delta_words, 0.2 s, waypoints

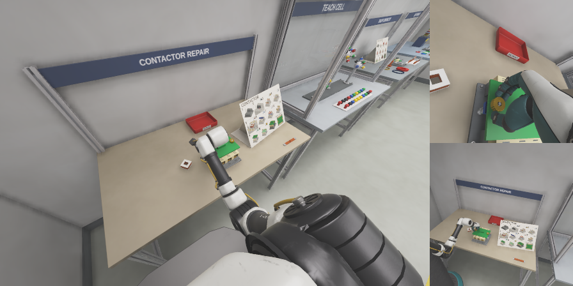R -27 591 514, -1 100 -1, -21 0 98, 27, tips 15 26 124, 24 68 126, 6 68 125, -10 42 57, -22 41 51. Base. Head -32 46. Camera 709, 0 72 69, 100 0 0

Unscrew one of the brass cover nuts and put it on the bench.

R down 2 near 1 cw 29 tipright 1 open 2t500500500i500501500m500500501r500498507l501498506 B500500500
